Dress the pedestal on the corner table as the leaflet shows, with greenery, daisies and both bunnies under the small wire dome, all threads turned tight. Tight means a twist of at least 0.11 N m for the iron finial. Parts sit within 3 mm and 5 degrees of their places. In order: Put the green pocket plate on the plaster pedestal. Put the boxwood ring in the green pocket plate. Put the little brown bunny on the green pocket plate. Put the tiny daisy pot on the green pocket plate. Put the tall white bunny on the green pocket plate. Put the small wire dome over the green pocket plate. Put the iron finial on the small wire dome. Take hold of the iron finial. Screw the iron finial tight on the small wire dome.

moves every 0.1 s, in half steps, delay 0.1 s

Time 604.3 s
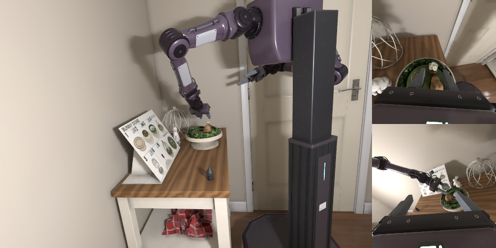C513 R579516556406523477488540591110e694521521 L521566553531566568591500459045e492469449

L424494519482480508500
L416492519477478508500
L412490521475476508500
L411492519475476506500
L411494519475476506500
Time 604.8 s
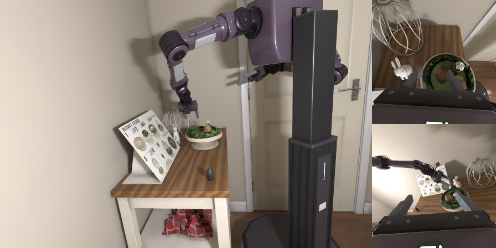C513 R579516556406523477488540591110e694521521 L497565559513581558598500478067e491471452

L413498518476478504500
L414504520476478504500
L421512522475478502500
L441520518479480501500
L464522512484486501500
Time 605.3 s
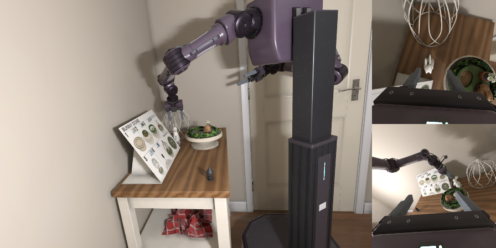C513 R579516556406523477488540591110e694520521 L473566565501592539600499499067e491483465

L485514505
L498502501
hold
hold
L502528506500498500500
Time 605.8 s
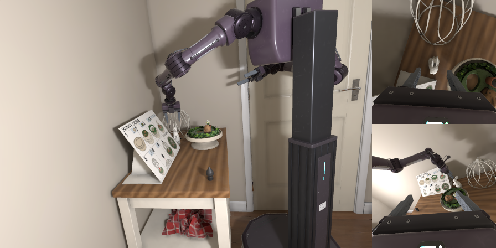C513 R579516556406523477488540591110e694520521 L470569566499594534600500504067e492487473

L503558514
L503570516
L503568516
L503564514501498502500
L502556512501498502460
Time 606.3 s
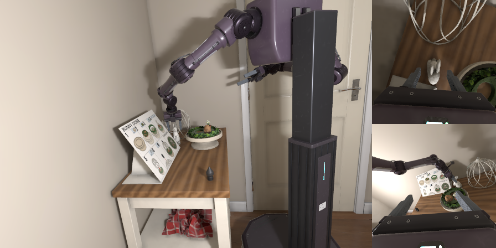C513 R579516556406523477488540591110e694520521 L470586570499594534600500505067e496493479

L503542508501500502460
L502528506501500502460
L501512504
L504502499500500500460
L503498497500500500460
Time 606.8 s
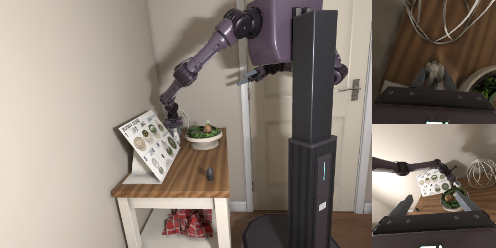C513 R579516556406523477488540591110e694520521 L470595572498594534600501505040e499498486

hold
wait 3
L505466496500502500500
L509432495500504500500
L516408497500506500500
L529402492500508500500
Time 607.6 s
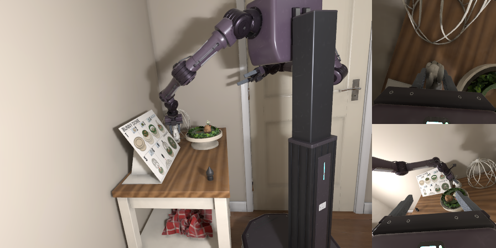C513 R579516556406523477488540591110e694520521 L470588571498594534600501503040e497495482

L542402488500510500500
L554410484500510500500e488474464
L566424478500510500500
L578436474502510499500
L587456471502508499500
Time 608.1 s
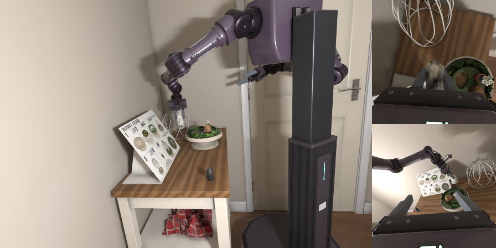C513 R579516556406523477487540591110e694520521 L483565567501594534600501495040e492486471

L595476469500508500500
L592506472500510500500
L580534475499510498500
L555548482499508498500
L527544491502506499500
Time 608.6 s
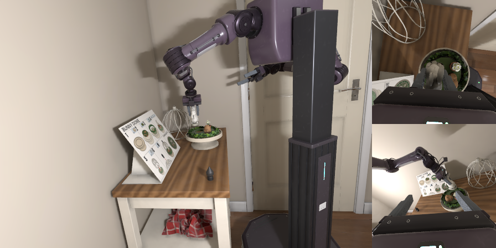C513 R579516556406523477487540591110e694520521 L506563559504594533599501486040e492484464

L511526494
hold
hold
hold
hold
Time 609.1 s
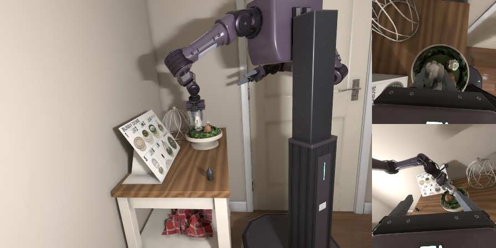C513 R579516556406523477488540591110e694520521 L509569558505594534599500483040e493486463

hold
L503496501
hold
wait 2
L502504499
L502510499
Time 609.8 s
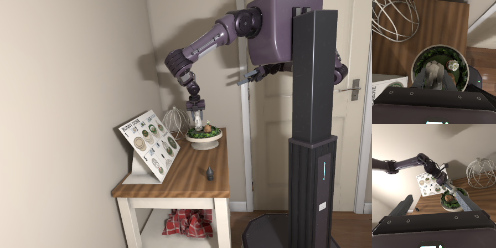C513 R579516556406523477488540591110e694520521 L509569558505594534599500483040e493486463

L504514499
L502514499
L502512499
L504510499
L503506497
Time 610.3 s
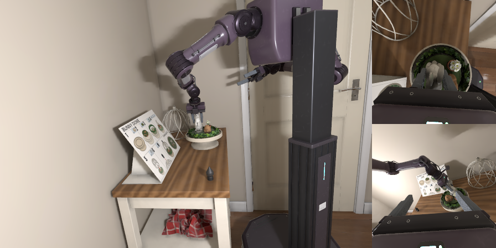C513 R579516556406523477488540591110e694520521 L509574559505594534599500483040e494488463

L501500497
hold
hold
L502498499500500500516
hold
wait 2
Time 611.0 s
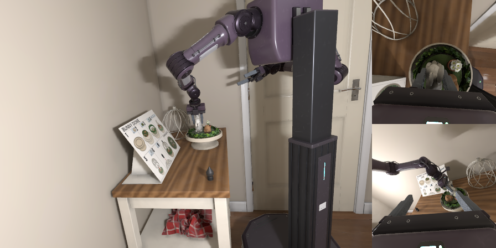C513 R579516556406523477488540591110e694520521 L509575558505594534599500484040e494488463

hold
hold
hold
hold
L503486495
L501464491
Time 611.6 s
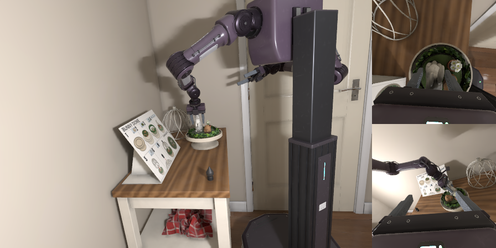C513 R579516556406523477488540591110e694520521 L509575558506594534599500483056e494488463

L499442485
L500428481
L499422479
L500422481
L501430483
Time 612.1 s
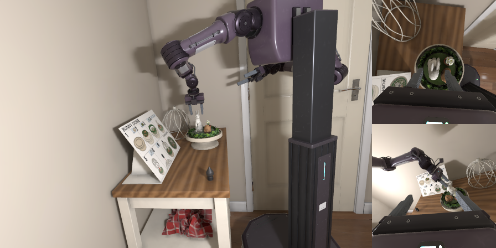C513 R579516556406523477487540591110e694520521 L508557554505594534599501484056e491478459

L500446487
L501468491
L503486497
L502496499
L502498499
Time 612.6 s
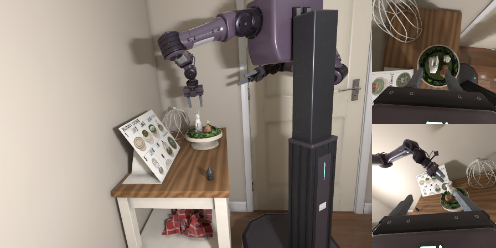C513 R579516556406523477488540591110e694520521 L508547552505594534599500483056e489469457

hold
L494498515504498501494
L476496542510496499500
L459492566518494498500
L447488581523490499500
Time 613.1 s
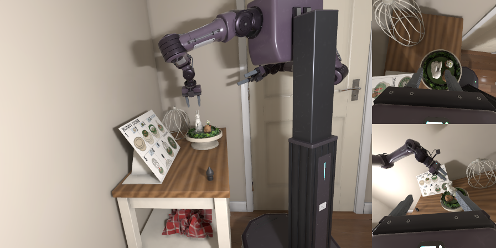C513 R579516556406523477488540591110e694520521 L504546558505592539599500486052e489472458

L441486589525488498500
L441486589525490498500
L443486588527490499500
L445488590527490499500
L447494589525490500500
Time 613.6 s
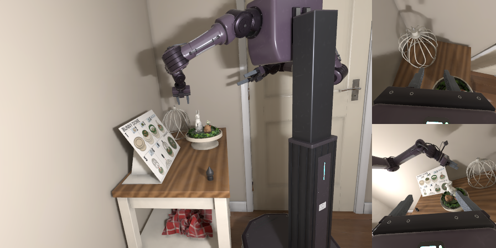C513 R579516556406523477488540591110e694520521 L488544583503580560600500495050e491482466

L449498593526488502500
L451502594526488502500
L453504594526490502500
L461506585524490503500
L471506566520492502500
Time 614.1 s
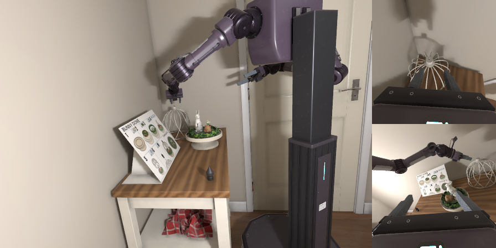C513 R579516556406523477488540591110e694520521 L473545610496564577600500505050e495492482

L482504542511494503500e520520540
L495500516
L502498499503498501500
hold
hold
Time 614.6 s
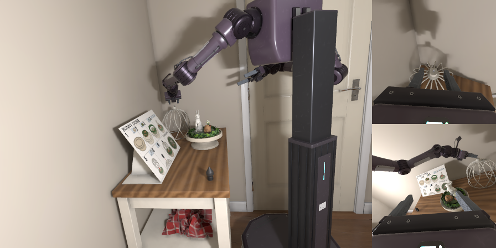C513 R579516556406523477488540591110e694520521 L470546618492558581600501509050e499496490

L500514513
L500532525
L501534529
L501526523502500499460
L501520515502500499460
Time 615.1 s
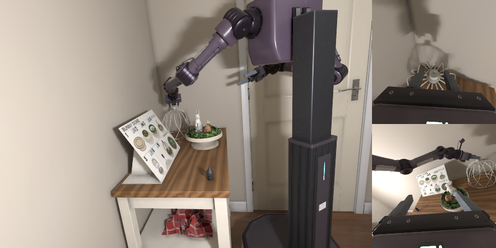C513 R579516556406523477488540591110e694520521 L469552623492558581600500509050e501497496

L503516509500500500460
L504506505
L502500499501500502465
hold
hold
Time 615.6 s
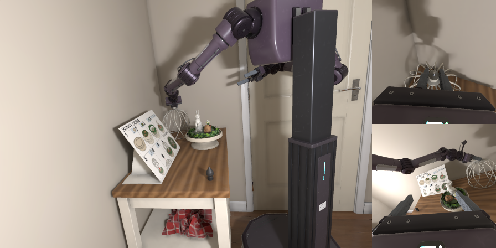C513 R579516556406523477488540591110e694520521 L469555625493557582600500509026e503498500

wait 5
L499500496
hold
hold
hold
L503466495498502501500
L504432492498504501500
L509396491504508501500
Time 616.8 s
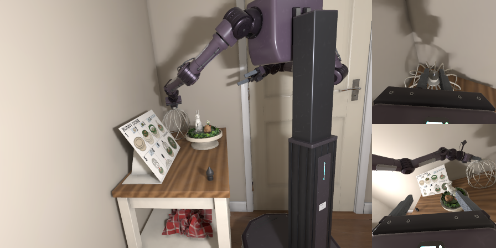C513 R579516556406523477488540591110e694520521 L469554624493559581600500508026e502497499

L518384479504510501500
L524384471503512501500
L527390468503512501500
L532396464503512501500e483478468
L536400456503512501500e484478465
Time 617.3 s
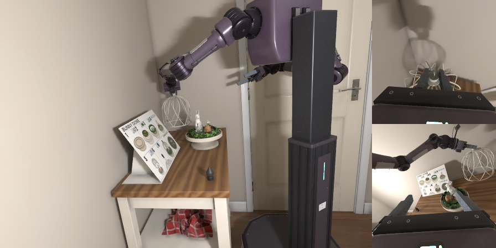C513 R579516556406523477487540591110e694520521 L473528618501558581600500499026e494489489

L540408449502512499500e482472458
L544412443504512499500
L548418436503512501500
L551424430503512501500
L555434425503512501500
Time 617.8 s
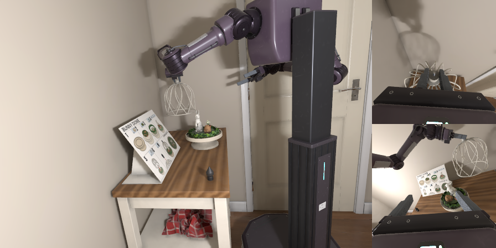C513 R579516556406523477487540591110e694520521 L483505604510558581599500488026e489481475

L553446425503510501500
L544462441503508501500
L534476457502506499500
L524482465502504499500e501414453
L527484468503506501500e504364456
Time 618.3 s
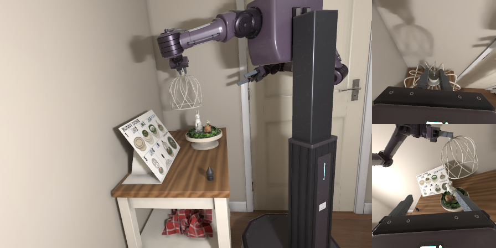C513 R579516556406523477487540591110e694520521 L495495586516558580598500480026e488466457

L536486463501508502500e518340471
L544492441501508502500e538350468
L556508422501510502500e549384463
L553522419502510499500e546426466
L551544424502512499500
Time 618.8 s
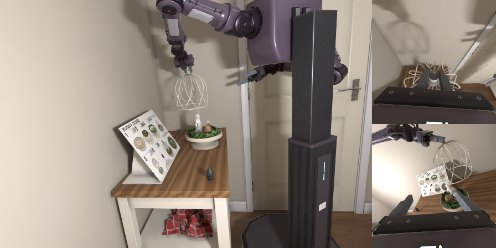C513 R579516556406523477487540591110e694520521 L505495573522558579596501473026e496428446

L541566438500512500500
L533578453500512500500
L527590466500512500500
L520592477500510500500
L514578485500508500500
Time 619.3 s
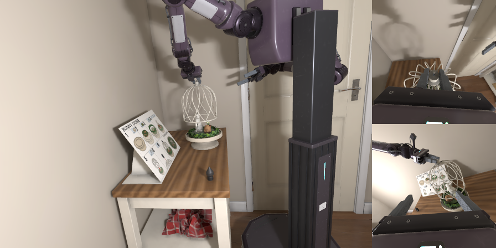C513 R579516556406523477488540591110e694521521 L515514557530557576593501463026e497426445

L511558490500506500500
L508530493500504500500
hold
hold
hold
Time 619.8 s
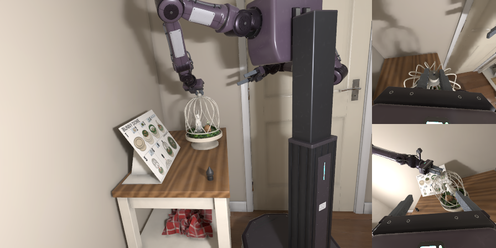C513 R579516556406523477488540591110e694521521 L517529555534558574591500458026e492436448

hold
L501496497
L502500499502500499500
L505508503
L508516504
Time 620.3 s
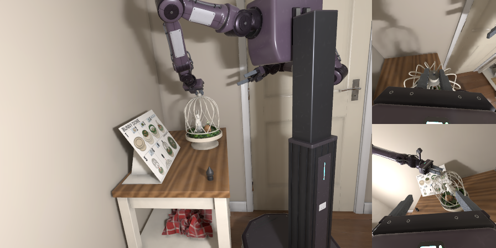C513 R579516556406523477488540591110e694521521 L516529556534557574591501458026e492436448

L507520502
L506522498
L503522497
L501514497
hold
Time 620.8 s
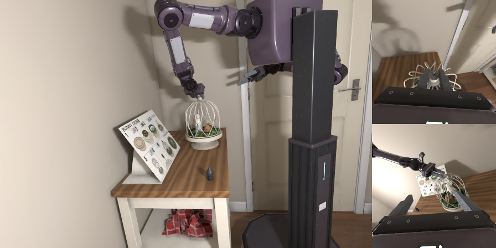C513 R579516556406523477488540591110e694521521 L517535556535557575591501458026e490443449

hold
L506508504
hold
L505502503
L505486503
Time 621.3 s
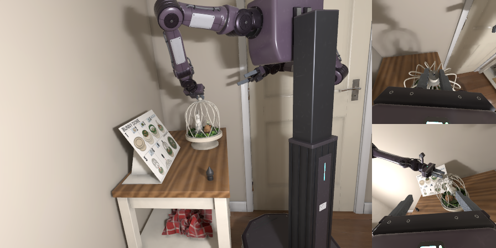C513 R579516555406523477487540591110e694521521 L517535556534556575591501458026e490443449

L505472503
L505458503
L505464496
L504478494
hold
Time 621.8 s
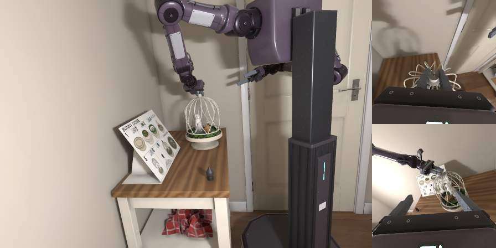C513 R579516556406523477488540591110e694521521 L517530557534558574591500458026e492438448

hold
hold
hold
hold
L506494498
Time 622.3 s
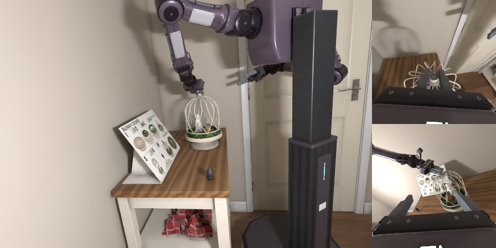C513 R579516556406523477488540591110e694521521 L517529557534557574591500458026e492437448

L506494498
hold
hold
L503506495
L501516491
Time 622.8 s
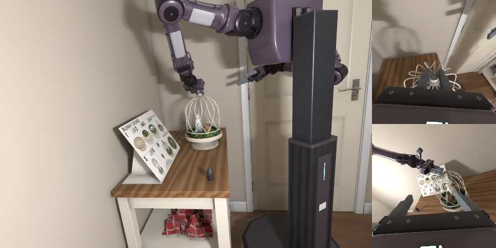C513 R579516556406523477488540591110e694521521 L517529557534557574591500458026e492437448

L502520493
L503520495
L503520497
L504516499
L504506499
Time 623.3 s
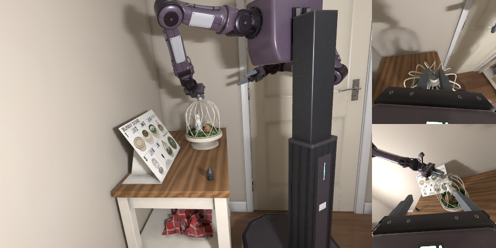C513 R579516556406523477488540591110e694521521 L517535556534557575591501458026e490442449

hold
L503496497
hold
L504498499500500500519
hold
hold
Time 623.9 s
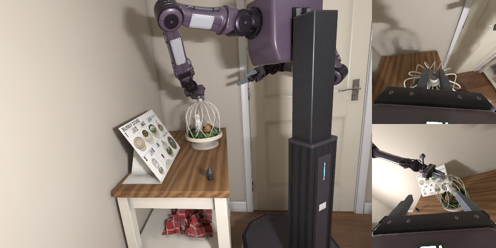C513 R579516556406523477488540591110e694521521 L517537556534557574591500458026e490444449

hold
hold
hold
L501498496
L496484487
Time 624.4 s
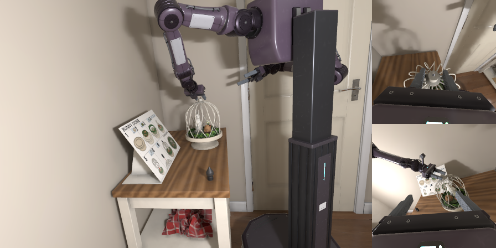C513 R579516556406523477488540591110e694521521 L517537556534557575591500458045e490444449

L492466475
L489450466
L487446462
L492454469
L495468478
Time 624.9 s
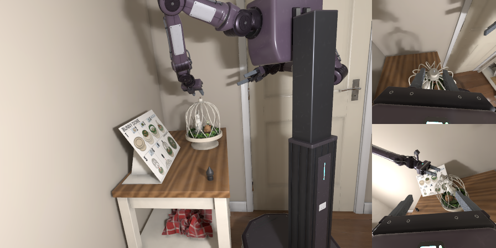C513 R579516556406523477487540591110e694521521 L514527549534557574591501458045e495429447

L496484489
L499494496
L502498499
hold
hold
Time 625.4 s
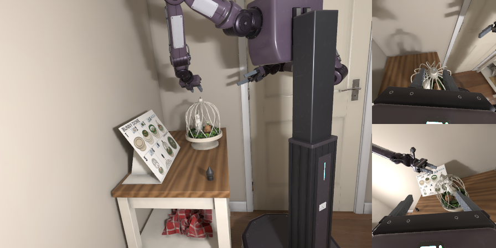C513 R579516556406523477488540591110e694521521 L512523546534557574591500458045e498423446

B499501506
B497502516
B495504528
B493505539
B491506548
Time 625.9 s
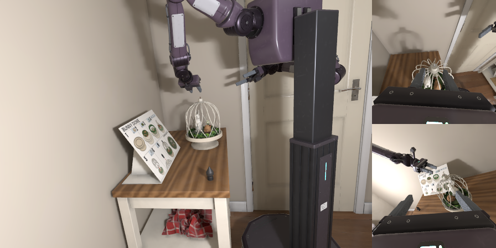C513 R576516553407523472483540590110e692521523 L510523540531557576593500462045e499423439

B489507556
B488508564
B487508569
B486509573
B485509575
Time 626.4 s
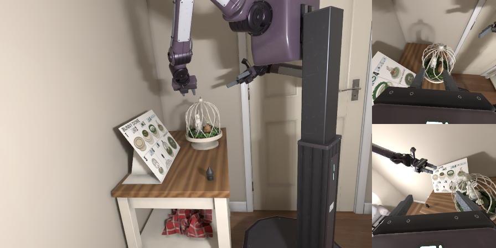C513 R561516534415523452463540584110e680521532 L499523507513557581599500484045e512423406

B485509576
B486509575
B487509572
B488508567
B489507559
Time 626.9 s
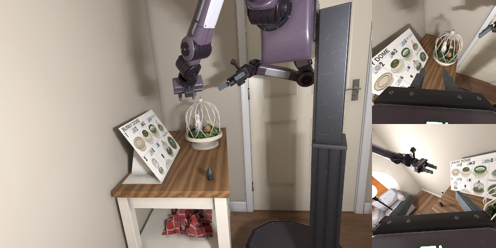C513 R548516506433523430441540570110e664521539 L497523462489557581599500513045e538423370

B490507552
B492506543
B494504532
B496503521
B498501510
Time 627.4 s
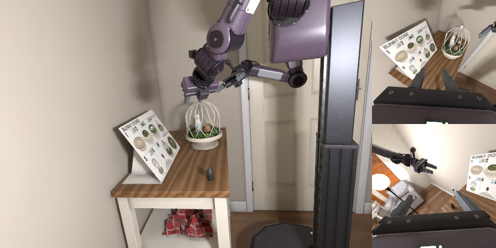C513 R545516487447524419429540558110e652521540 L503523434474557578595500531045e560423351

B500501506
B500503512
B499506524
B498508536
B498510546
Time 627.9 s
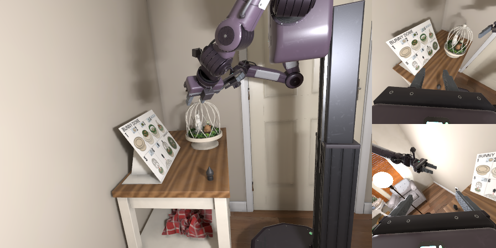C513 R543516482452523416426540554110e648521540 L504523427470558576593500537045e567423346

B497512555
B497514562
B497515567
B496516572
B496517575
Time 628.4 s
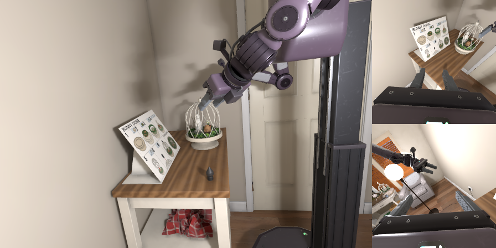C513 R540516456471523407416540536110e629521537 L514523395454557568583500556045e592423330

B496517576
B496516575
B496516572
B496515568
B497514562
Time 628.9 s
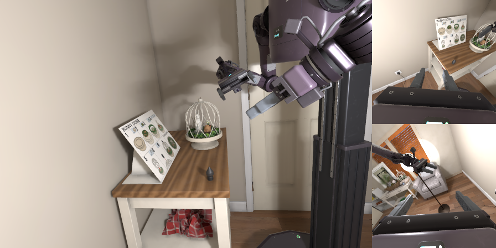C513 R545516424499523403409540510110e606521526 L537523357436557552563500577045e631423318

B497512554
B498510544
B498507535
B499505524
B500503513
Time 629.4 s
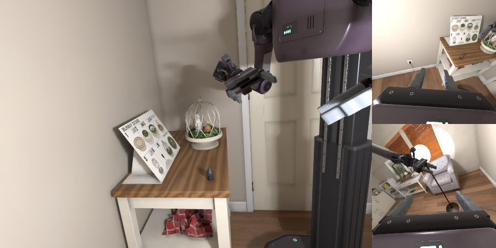C513 R553516403518524405409540492110e593521516 L559523336427557538547500588045e658423316

hold
hold
hold
hold
hold
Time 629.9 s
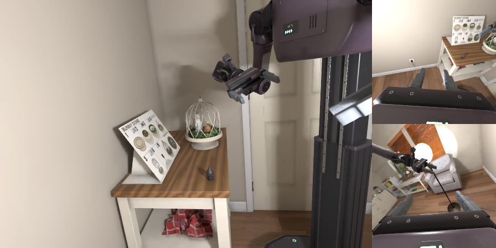C513 R553516401520523405409540490110e592521515 L561523335427557537545500589045e661423316

R492520513509498503460e470492518
R479544526521494506460e440482537
R470556535527492506460e428474538
R465562541530492507460e424466538
R466564543533492510467e423464534
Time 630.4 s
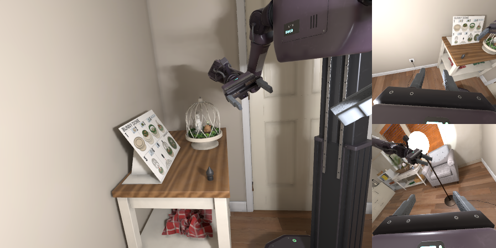C513 R550524405523537410408538492089e582517521 L561523334427557537545500589045e661423316

R466564543533492510500e425462527
R468564542531490511500e430462519
R466564543531490511500e434462511
R464564544532492513500e438466504
R464562544532492513500e441468501
